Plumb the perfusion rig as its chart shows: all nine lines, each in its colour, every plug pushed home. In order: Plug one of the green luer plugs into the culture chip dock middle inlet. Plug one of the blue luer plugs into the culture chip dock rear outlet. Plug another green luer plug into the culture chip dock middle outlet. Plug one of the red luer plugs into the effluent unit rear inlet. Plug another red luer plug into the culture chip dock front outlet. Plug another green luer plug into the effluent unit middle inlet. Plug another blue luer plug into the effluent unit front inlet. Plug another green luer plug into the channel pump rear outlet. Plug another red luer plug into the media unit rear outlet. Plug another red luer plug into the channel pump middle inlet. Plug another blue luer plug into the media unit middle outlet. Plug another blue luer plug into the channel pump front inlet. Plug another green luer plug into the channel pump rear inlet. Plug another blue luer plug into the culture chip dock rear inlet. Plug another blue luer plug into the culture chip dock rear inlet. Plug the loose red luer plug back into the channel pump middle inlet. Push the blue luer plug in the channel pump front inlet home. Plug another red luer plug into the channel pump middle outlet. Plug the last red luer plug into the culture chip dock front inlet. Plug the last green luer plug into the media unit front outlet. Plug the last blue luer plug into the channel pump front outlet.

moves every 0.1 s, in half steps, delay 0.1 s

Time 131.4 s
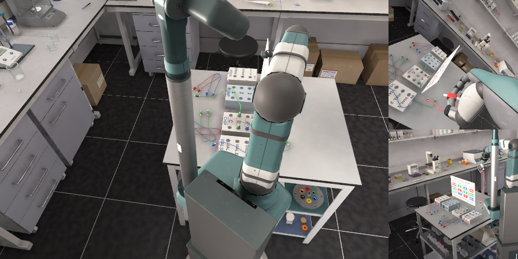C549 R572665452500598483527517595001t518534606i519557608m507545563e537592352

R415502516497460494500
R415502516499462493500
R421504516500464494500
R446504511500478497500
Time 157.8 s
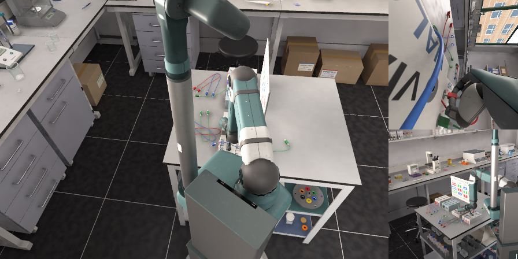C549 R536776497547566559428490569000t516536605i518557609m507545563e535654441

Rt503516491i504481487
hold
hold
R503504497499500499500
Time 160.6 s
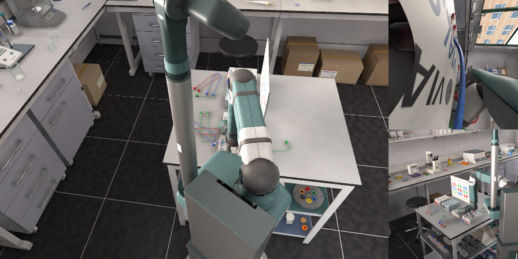C549 R536779496547566559428490569006t517532606i518563607m507544571e535657441

Rt501495501i499500500m499500504
Ri500499501
Rm500500503
Rt501499500i500499500m500500502
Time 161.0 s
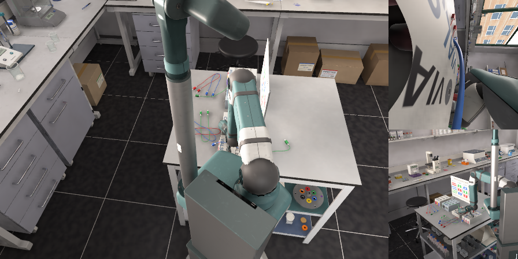C549 R536779496547565559428490569012t517527606i517566608m506544575e535656441

Rt501500500
Rm500501501
R500500500t500493500i499507499m500501500
R497496497t499482504i498516504
R494492494500498500500t497481504
R489482486t497485503m500500499
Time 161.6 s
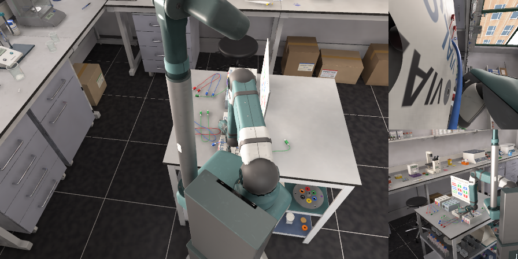C549 R536779496547566559428490568029t516516609i516576611m506544576e535656441

R483474480500496500500t499493501
R482468476500496500500t500502501
R481464474500496500500t501506501
R478456469500494500500m500500499
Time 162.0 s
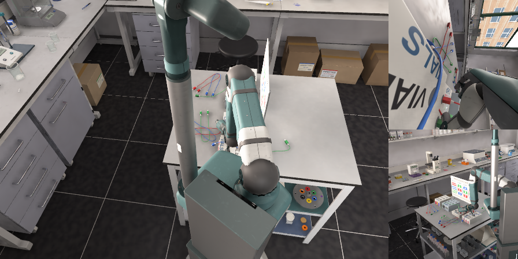C549 R533773491546566560426490566039t515508611i515581612m506544575e533651440

R478450460500494500500t500503500
R498450449500498500500
R522456442500504500500t501506495i501494496
R549464441499512504500t502512495i502488496
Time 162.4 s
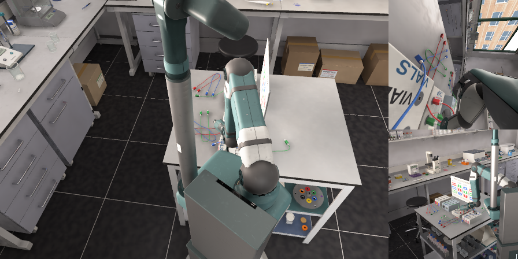C549 R530763482544566561424490565035t515513611i515581612m506544574e531641436

R567472443498520510500
R567480448498526516500t501508499i501494499
R560484458498528521500t500501499i500496499
R551486467497528525500t500499500
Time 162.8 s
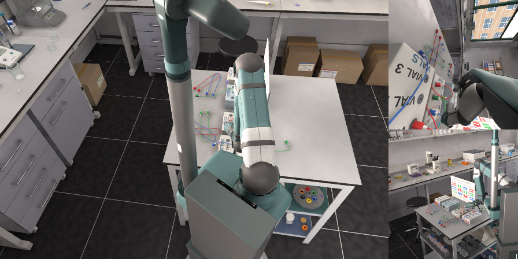C549 R542758470546570554436485575017t517525607i517569608m506544574e538635433

R546486469497528525500t500499500i500498500
R543486472498528527500t500503500
R544488476500530525500t500501499i500498499
R544490482500530525500t500504498i501495498m500500498
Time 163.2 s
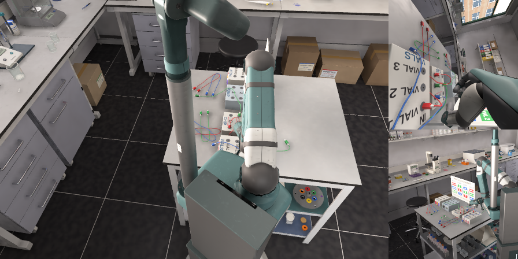C549 R551755464542580543456476587015t517525607i517567608m506544574e545631430

R545490486500530525500t500501500i500499500m500499500
R545494486501530524500t500503499i500497499m500500499
R547500485501530524500t500500501i499502501m500500501
R547504485501530524500
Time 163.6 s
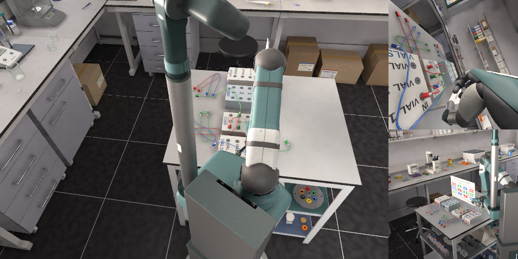C549 R560754461535587535480470593011t517528605i518564607m506543573e552628427

R545508484503530523500
R547510482504530524500i500501500m500500501
R547510485504530524500
R548510486505530523500
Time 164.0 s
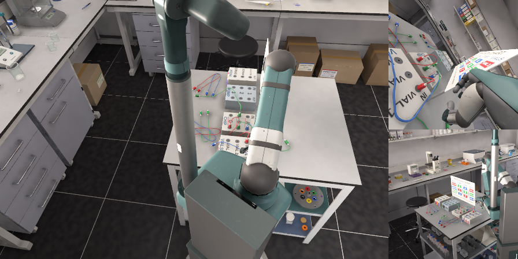C549 R569756457526592531507467594013t517527606i517566608m506543574e560629426

R548510486505530523500
R548510489505530523500
R548510492507530521500
R550512496508530523500
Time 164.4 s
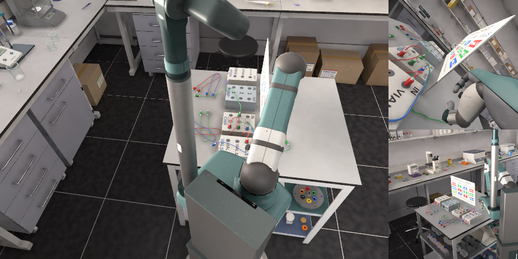C549 R578758455517594530532467588013t517527606i517567608m506543574e567630425

R549514502508530523500
R549516508508528523500
R549516513508528523500
R548516518510528524500
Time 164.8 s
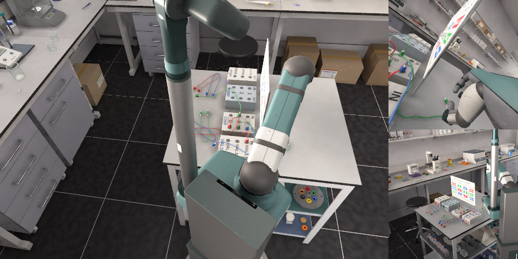C549 R587761456507594533556469577013t517527606i517567608m506543574e574633423

R549518519511528526500
R549518519510528524500
R549518519511528523500
R551518518512528524500
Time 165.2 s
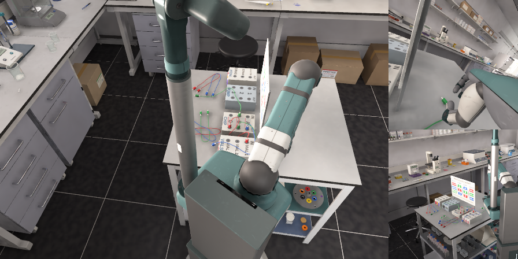C549 R598765462496592540577477560013t517527606i517567608m506543574e581637422

R551518518512528524500
R551520518512528524500
R546522516512526521500
R539528512514526523500
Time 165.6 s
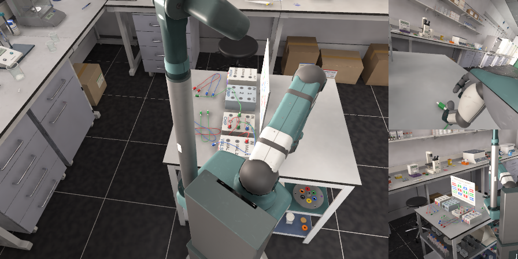C549 R606769466490587549589486543013t517527606i517567608m506543574e584640422

R531536509514526523500
R518546504511522520500
R508550500508516517500
R503542497504510510500
